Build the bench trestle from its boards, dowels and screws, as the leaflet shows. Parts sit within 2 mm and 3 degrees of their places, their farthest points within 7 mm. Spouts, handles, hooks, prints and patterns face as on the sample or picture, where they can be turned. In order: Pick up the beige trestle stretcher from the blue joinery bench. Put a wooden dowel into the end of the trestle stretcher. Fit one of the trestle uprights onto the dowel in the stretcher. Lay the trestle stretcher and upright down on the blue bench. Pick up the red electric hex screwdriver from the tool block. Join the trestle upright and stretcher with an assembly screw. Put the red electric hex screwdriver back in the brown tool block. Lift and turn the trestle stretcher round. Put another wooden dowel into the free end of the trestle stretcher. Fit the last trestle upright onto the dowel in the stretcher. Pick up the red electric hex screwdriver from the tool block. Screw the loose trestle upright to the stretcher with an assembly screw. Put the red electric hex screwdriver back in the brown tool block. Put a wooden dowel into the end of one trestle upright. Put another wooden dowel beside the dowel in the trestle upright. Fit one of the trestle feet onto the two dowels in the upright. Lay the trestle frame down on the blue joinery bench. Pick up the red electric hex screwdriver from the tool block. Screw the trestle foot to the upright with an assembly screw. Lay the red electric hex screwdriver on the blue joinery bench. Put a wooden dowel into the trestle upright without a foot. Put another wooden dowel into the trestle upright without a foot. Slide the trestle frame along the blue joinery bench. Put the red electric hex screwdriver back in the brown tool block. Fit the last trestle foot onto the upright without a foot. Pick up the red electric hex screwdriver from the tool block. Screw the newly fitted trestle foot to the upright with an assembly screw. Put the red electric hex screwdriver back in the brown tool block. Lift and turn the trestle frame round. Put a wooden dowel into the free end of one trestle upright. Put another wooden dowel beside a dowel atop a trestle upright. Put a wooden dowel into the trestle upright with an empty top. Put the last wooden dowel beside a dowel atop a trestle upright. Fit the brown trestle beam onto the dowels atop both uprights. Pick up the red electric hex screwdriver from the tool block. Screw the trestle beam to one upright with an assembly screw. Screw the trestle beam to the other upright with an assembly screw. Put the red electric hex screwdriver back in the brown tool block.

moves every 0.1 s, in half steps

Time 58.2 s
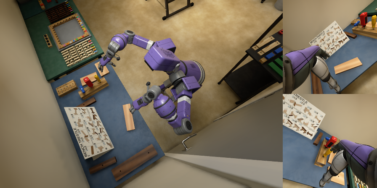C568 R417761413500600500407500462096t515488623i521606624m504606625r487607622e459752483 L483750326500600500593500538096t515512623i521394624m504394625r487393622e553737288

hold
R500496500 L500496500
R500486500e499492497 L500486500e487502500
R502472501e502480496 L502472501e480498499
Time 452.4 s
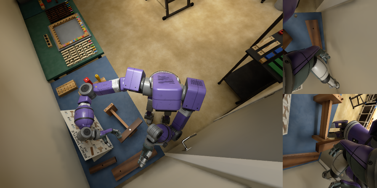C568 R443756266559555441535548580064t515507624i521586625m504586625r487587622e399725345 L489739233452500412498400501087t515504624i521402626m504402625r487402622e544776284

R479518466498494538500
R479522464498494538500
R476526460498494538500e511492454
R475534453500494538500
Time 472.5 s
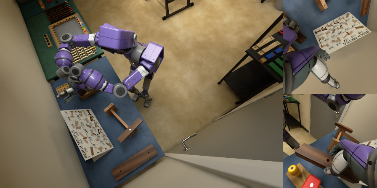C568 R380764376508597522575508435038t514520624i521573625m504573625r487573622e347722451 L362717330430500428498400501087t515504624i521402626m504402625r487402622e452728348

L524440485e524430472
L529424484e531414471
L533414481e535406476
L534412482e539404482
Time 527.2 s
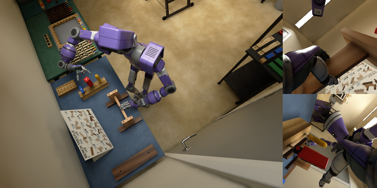C568 R364771400553503415585496553072t515487623i515605624m506544575r490539569e355735480 L443799336415499447502600495063t515495624i521416625m504417625r487417622e545786379

hold
R499498497501502498500t500503501i500493502
R496490482504508493500t500509502i500487502
R491482461506518485500t500513501i500484501
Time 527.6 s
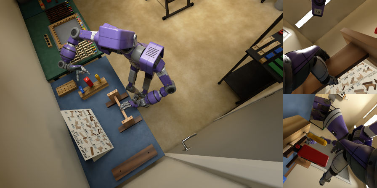C568 R364769398550503413587492549061t515493625i515595626m506544575r490540566e355735480 L443799336415499447502600495063t515495624i521416625m504416625r487417622e545786379

R487476448508524481500t500512501i500489500
R484476440509528480500t500510499i500490499
R484476437510530481500t500510500i500489500
R481478433510532481500t500511500i500488500
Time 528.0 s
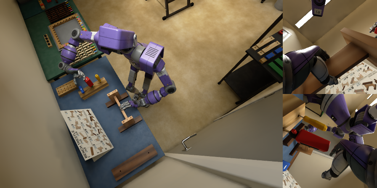C568 R359764384531504405593476529040t516507625i515581625m506544575r490540566e355737479 L443799336415499447502600495063t515495624i521416625m504416625r487417622e545786379

R480480435510532481500t500512500i500488500
R478482434510532481500t500510500i500488500
R477482436511534483500t500509500i500488500
R478482439510534485500t500509500i500495500
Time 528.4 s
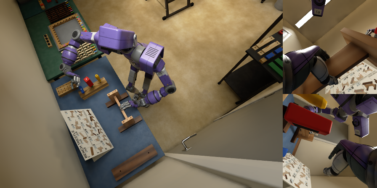C568 R354761372511508401593463508022t515518625i515568626m506544574r490540566e355740478 L443799336415499447502600495063t515495624i521416625m504416625r487417622e545786379

R478484443512534486500t500510500i500494500
R477484445513534484500i500499500e497494496
R476484451514532482500t500503499i501492499m500500499r500500499
R477486458515528481500t500502500i500498500m500499500
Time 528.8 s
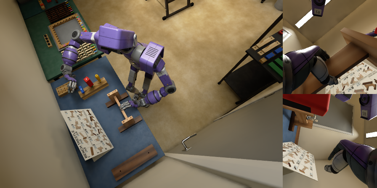C568 R348757359487519403585452480010t516528624i516561625m506544574r490540566e355739477 L443799336415499447502600495063t515494624i521416625m504416625r487417622e544786379

R478486465516528479500t500503499i500497499m500499500
R477486470517530480500t500510498i501493498m500500498r500501499
R476486473517530482500t499503500i499502500m500501500r500500501
R476488481514530482500t500504499i500497499m500500499r499500500
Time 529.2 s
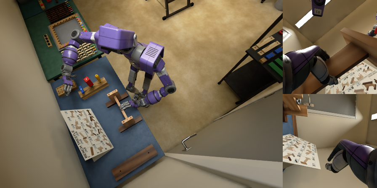C568 R342755353471533410570444457003t515534624i516558624m506544573r490540566e354738476 L443799336415499447502600495063t515494624i521416625m504416625r487417622e544786379

R474490486514530482500t500497501i499505501m500500501r500500501
R473492490516530483500t500498501
R470492493516532483500 L500500500
R469496499514532482500
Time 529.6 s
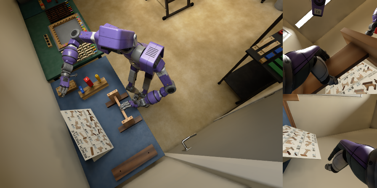C568 R336754352457547423550442436006t515531624i516561625m506544574r490540566e354737477 L443799336415499447502600495063t515495624i521416625m504416625r487417622e544786379

R464500504515528481500
R459504505517524477500
R456508506516522474500
R452514509516524474500
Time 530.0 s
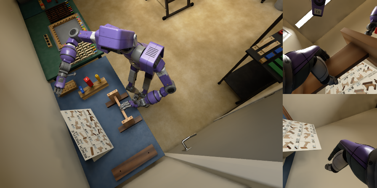C568 R327756354454563438527443422006t515531625i516561625m506544574r490540566e353734476 L443799336415499447502600495063t515495624i521416625m504416625r487417622e544786379

R450522510517524477500
R449526511517524477500
R449530511517524477500
R446534512518526478500
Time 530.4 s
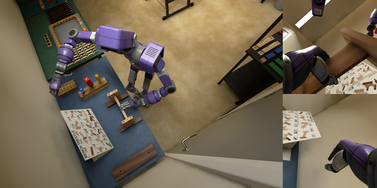C568 R316763357457578455503451413006t515531625i516561625m506544574r490540566e352733473 L443799336415499447502600495063t515495624i521416625m504416625r487417622e544786379

R443542513518526478500
R442546515517522477500
R439552517519518474500
R439558522519516472500
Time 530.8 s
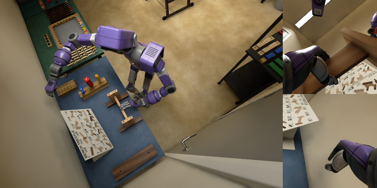C568 R303774361467590473481465408006t515531625i516561625m506544574r490540566e351737466 L443799336415499447502600495063t515495624i521416625m504416625r487417622e544786379

R442562528519516472500
R446560533519516474500
R451558537519518474500
R457558543519520474500
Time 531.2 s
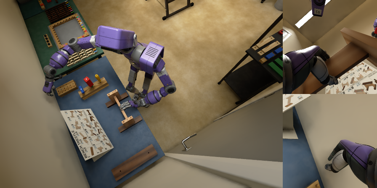C568 R293787369485598488464484408006t515531625i516561625m506544574r490540566e350741458 L443799336415499447502600495063t515495624i521416625m504416625r487417622e544786379

R466554547518520475500
R473554551518520475500
R481548540511514483500
R491542522506508492500
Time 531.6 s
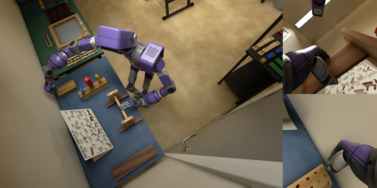C568 R288798379499600499452499412006t515531625i516561625m506544574r490540566e350743453 L443799336415499447502600495063t515495624i521416625m504416625r487417622e544786379

R495524509
R499508502
hold
hold
R498518499 Li499530494r501507499
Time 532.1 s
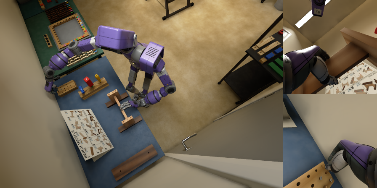C568 R288800379500600500451500413006t515531625i516561625m506544574r490540566e351744452 L443799336415499447502600495063t515495624i521416625m504416625r487417622e544786379

R498536499
R500540500
R500534500
R500528500
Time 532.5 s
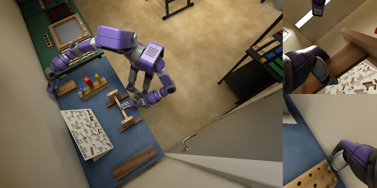C568 R288808379500600500451500413006t515531625i516561625m506544574r490540566e352747450 L443799336415499447502600495063t515495624i521416625m504416625r488417622e544786379

R500524500
hold
R500504500
hold
Rt500505500i500497501
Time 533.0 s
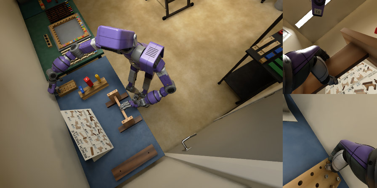C568 R288811379499600500451500413006t515531625i516561625m506544574r490540566e352749449 L443799336415499448502600495063t515495624i521416625m504416625r488417622e544786379

hold
Rt500503500i500497500
Rt500506498i501494498m500500499r500500499
Rt500501500i500498500m500500501r499500500
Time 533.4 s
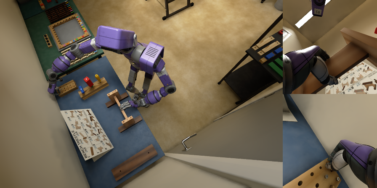C568 R288811379499600500451500413000t515536624i516557625m506544574r490540566e352749449 L443799336415499448502600495063t515495624i521416625m504416625r488417622e544786379

Rr499500500
Rt500502499i500497499m500500501
Rt500506498i501494497m500500497r501500497
Rt501504498i501496498
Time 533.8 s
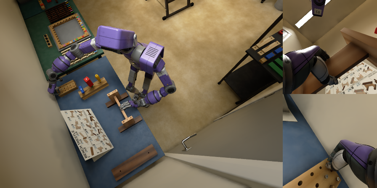C568 R288811379499600500451500413000t515537624i516556625m506544574r490540565e352749449 L443799336415499448502600495063t515495624i521416625m504416625r488417622e544786379

Rt501506499i501495499m500500497
Rt501507499i501494499m500500497r500500497
Rm500500497
Rt500505498m500500497r500500497
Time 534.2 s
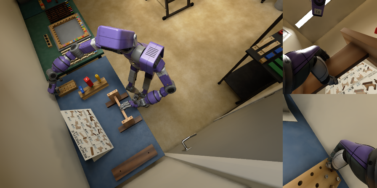C568 R288811379499600500451500413000t515538624i516556626m506544570r490540561e352749449 L443799336415499448502600495063t515495624i521416625m504416625r488417622e544786379

Rt500504498i500496498m500500497r500501498
Rt500503499i500497499
Rt500502499i500498499m500500499r500501501
R501500498m500500502r500500502
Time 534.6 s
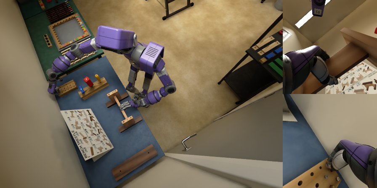C568 R288811379499600500451500413000t515537624i516556625m506544567r490541560e352749449 L443799336415499448502600495063t515495624i521416625m504416625r488417622e544786379

Rt500502500
Rm500500502r500499502
Rt501507498i501494498r499500500
R500498500m500500499r500500499
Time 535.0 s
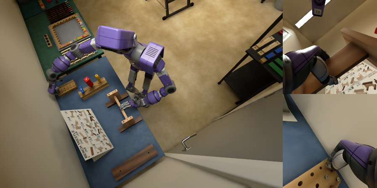C568 R288811379499600500451500413000t515537624i516556625m506544569r490541562e352749449 L443799336415499448502600495063t515495624i521416625m504416625r488417622e544786379

R500490500m500500497r500501498
R500480500i501494498r500501497
R500474500m500500497
R500472500r500501498
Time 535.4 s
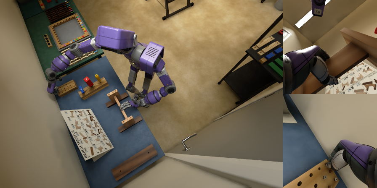C568 R288808379499600500451500413000t515538624i516556625m507544567r490542559e352747450 L443799336415499448502600495063t515495624i521416625m504416625r488417622e544786379

R500464500
R508454498
R536456483498496499500
R566464469499490497500
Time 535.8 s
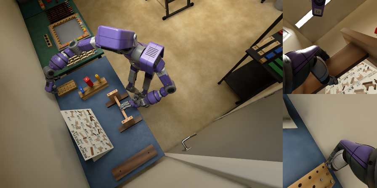C568 R291799377499600500452500412000t515538624i516556625m507544566r490543558e351744454 L443799336415499448502600495063t515495624i521416625m504416625r488417622e544786379

R586472462501488498500
R595474458500488500500e498484521
R598476457500486500500
R596474456501486498500
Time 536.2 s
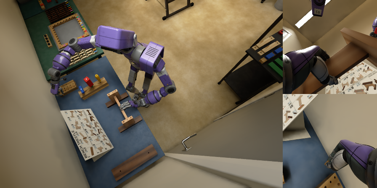C568 R311793369499600500461500408000t515538624i516556625m507544566r490543558e350741459 L443799336415499448502600495063t515495624i521416625m504416625r488417622e544786379

R596474456499486497500
R596472456498486499500
R599472455500486500500
R597472454501486498500
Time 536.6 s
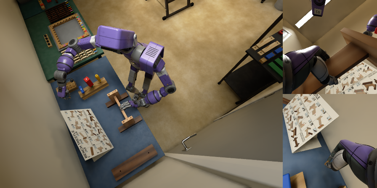C568 R331787359499600500470500405000t515538624i516556625m507544566r490543558e350742456 L443799336415499447502600495063t515495624i521416625m504416625r488417621e544786379

R597474454501486498500
R599474455500486500500
R595474458500488500500e502508454
R599472455499486497500
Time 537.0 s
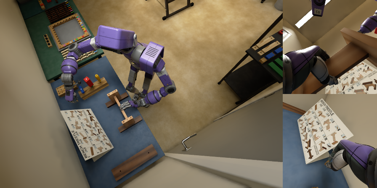C568 R352781350499600500480500402000t515538624i516556625m507544566r490543558e351745447 L443799336415499447502600495063t515495624i521416625m504416625r488417621e544786379

R596474456499486497500
R599474455500486500500
R597474454500486500500 Lt504443482
R596474456500486500500
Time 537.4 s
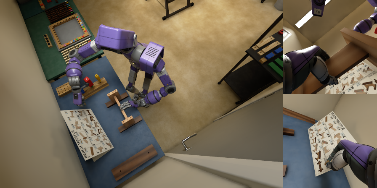C568 R370776341500600500488500401000t515538624i516556625m507544566r490543558e353748433 L443799336415499447502600495063t515495624i521416625m504416625r488417621e544786379

R598474457500486500500
R595476458500488500500
R596478456501488498500e531494421
R597476454500486500500
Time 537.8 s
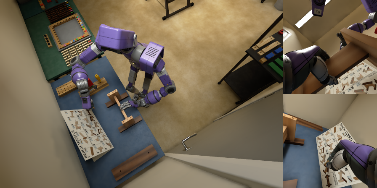C568 R394771331500600500499500400000t515538624i516556625m507544566r490543558e359748416 L443799336415499447502600495063t515495624i521416625m504416625r488417621e544786379

R599476455498486499500
R596478456498488499500
R599480455500486500500
R599480455500486500500
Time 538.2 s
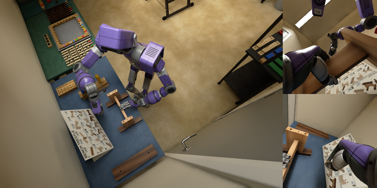C568 R415766321500600500509500400000t515538624i516556625m507544566r490543558e370746399 L443799336415499447502600495063t515495624i521416625m504416625r488417621e544786379

R598482457500486500500
R598482457498486499500
R601484454498486499500e568476441
R596488456500488500500e569474446
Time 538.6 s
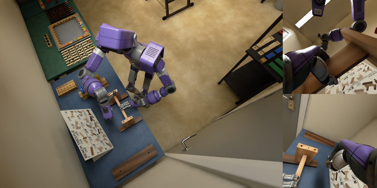C568 R436762311500600500520500402000t515538624i516556625m507544566r490543558e384742385 L443799336415499447502600495063t515495624i521416625m504416625r488417621e544786379

R590492459500488500500e570478453
R580502465498488499500e557476465
R551516477e527480483
R518530491e505498496
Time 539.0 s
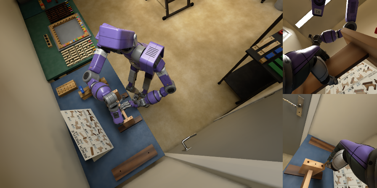C568 R452762304500600500527500404000t515538624i516556625m507544566r490543558e395737378 L443799336415499448502600495063t515495624i521416625m504416625r488417621e544786379

R501526498
hold
hold
Rt502507498m500501499
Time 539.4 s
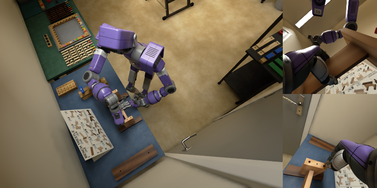C568 R453766303500600500527500404000t515538624i516556625m507544566r490543558e395738378 L443799336415499448502600495063t515495624i521416625m504416625r488417621e544786379

R497502501
R497508501
R495516502
R496518500
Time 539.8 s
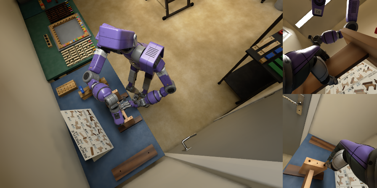C568 R452767304500600500527500404000t516538624i516556625m507545565r490543558e394740379 L443799336415499448502600495063t515495624i521416625m504416625r488417621e544786379

R498516499
R502514501
R502512501
hold
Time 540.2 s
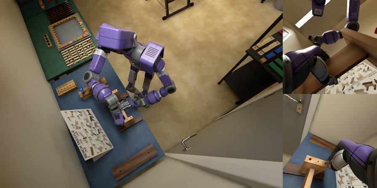C568 R452770304500600500527500404000t516538624i516556625m507545565r490543558e394741379 L443799336415499447502600495063t515495624i521416625m504416625r488417621e544786379

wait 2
Rt500503499i500497499
Rt500501500i500500501
Rt500499500i500501500
Rt500498500i500502500
Ri500502499
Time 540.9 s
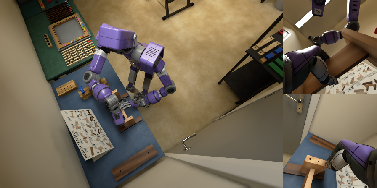C568 R452770304500600500527500404000t515536624i516557625m507545565r490543558e394741379 L443799336415499448502600495063t515495624i521416625m504416625r488417621e544786379

R500500500t501497500i500503500
hold
Rt500497500i499503500m500500502r500499502
Rm500498504r500499505
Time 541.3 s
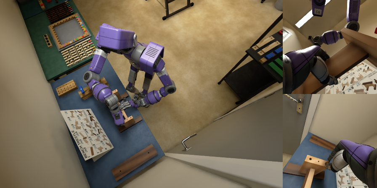C568 R452771304500600500527500404005t516533624i516560625m507545565r490542558e394741379 L443799336415499448502600495063t515495624i521416625m504416625r488417621e544786379

Rm500499503r500498506
Ri500501500m500498505r500499505
Rr500499503
R501492498m500499504r500500502
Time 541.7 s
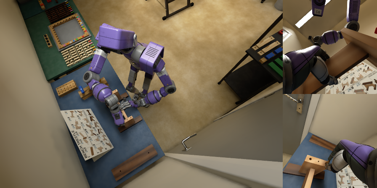C568 R452771304500600500527500404005t515532624i516562625m507543571r490541565e394741379 L443799336415499448502600495063t515495624i521416625m504416625r488417621e544786379

R502476496
R503472490m500501502r500500501
R505484482e511474488
R505500482e509478491
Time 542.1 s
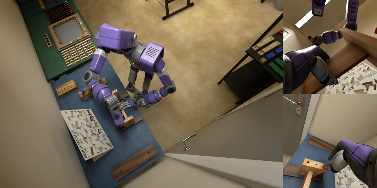C568 R452766301500600500527500404005t515532624i516562625m507543573r490540566e396738378 L443799336415499447502600495063t515495624i521416625m504416625r488417621e544786379

R503510490m499501501e502488496
R501516498t500499500e498498499
R500518500
R500522500
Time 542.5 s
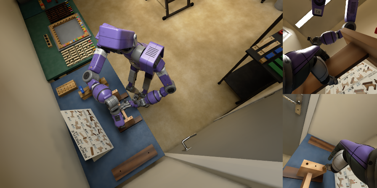C568 R453768300500600500527500404006t515532624i516562625m506544574r490540566e396736377 L443799336415499447502600495063t515495624i521416625m504416625r488417621e544786379

R500526500
R500528500t500499501 Lt506443482
R498530499
R498530499
